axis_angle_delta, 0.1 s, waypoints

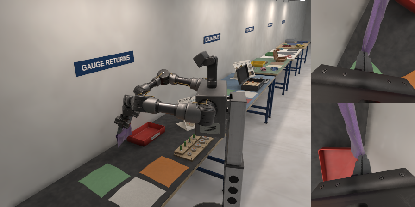R 715 -129 210, 42 0 -91, 91 2 42, 2. L 714 70 209, 42 0 -91, -91 -2 -42, 2. Base. Camera -16 1451 985, 28 -90 -34, -96 -28 -5

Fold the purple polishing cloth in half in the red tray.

right position: 0.0 -0.3 0.0; rotation: 0.94 -0.34 -0.01 0.2; gripper: 0.3
left position: 0.0 -0.4 0.1; rotation: 0.98 -0.05 0.19 0.3; gripper: 0.3
base: 0.0 0.0 -2.1
